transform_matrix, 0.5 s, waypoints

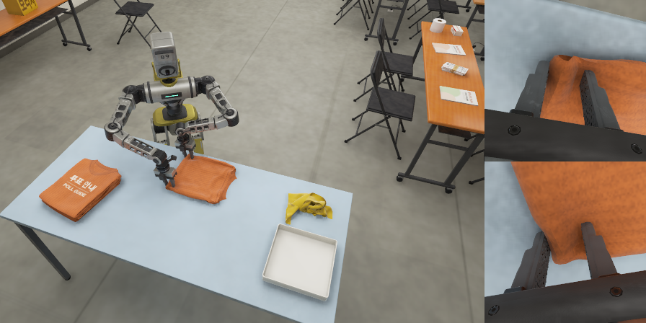R 528 -91 19, 7 10 -99, 54 83 13, 34. L 334 39 18, 8 10 -99, 54 83 13, 33. Base. Camera 1760 4 1430, -67 17 -72, 24 97 1
right matrix: -0.841 0.536 0.070 0.528 0.540 0.835 0.104 -0.091 -0.002 0.125 -0.992 0.019; gripper: 0.034
left matrix: -0.835 0.544 0.077 0.334 0.550 0.829 0.103 0.039 -0.007 0.128 -0.992 0.018; gripper: 0.033
base: 0.000 0.000 0.000

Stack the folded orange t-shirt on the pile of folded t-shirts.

right matrix: -0.841 0.536 0.069 0.529 0.541 0.835 0.104 -0.090 -0.002 0.125 -0.992 0.016; gripper: 0.027
left matrix: -0.835 0.545 0.071 0.336 0.550 0.829 0.098 0.042 -0.005 0.120 -0.993 0.016; gripper: 0.027
